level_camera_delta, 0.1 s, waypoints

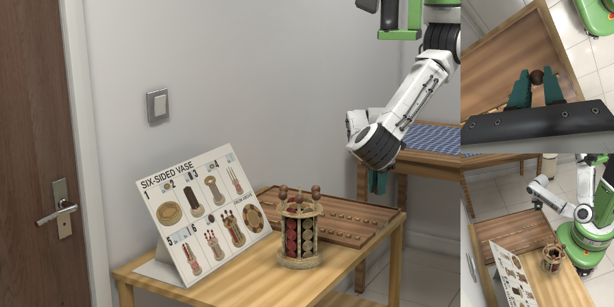R 438 676 1853, 0 100 1, 60 0 -80, 23. Base. Camera 774, -1 28 96, 100 3 0

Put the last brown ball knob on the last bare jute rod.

R460467459499473500498 B500500500
